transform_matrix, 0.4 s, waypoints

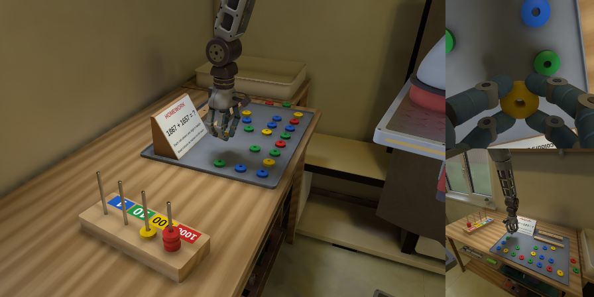R 710 12 96, 0 -1 -100, 7 100 -1, 9, tips 19 -13 146, 18 13 147, -18 13 146, -18 -12 147. Base. Camera 178 822 587, 48 -73 -49, -83 -55 1
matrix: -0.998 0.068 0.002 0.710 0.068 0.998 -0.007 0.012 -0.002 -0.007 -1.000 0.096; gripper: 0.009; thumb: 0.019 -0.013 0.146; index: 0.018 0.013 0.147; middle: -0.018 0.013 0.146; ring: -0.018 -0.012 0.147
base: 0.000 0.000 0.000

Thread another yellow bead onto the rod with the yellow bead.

matrix: -0.998 0.068 -0.001 0.696 0.068 0.998 -0.003 0.110 0.001 -0.004 -1.000 0.125; gripper: 0.000; thumb: 0.018 -0.007 0.143; index: 0.018 0.002 0.142; middle: -0.018 0.003 0.142; ring: -0.018 0.000 0.142
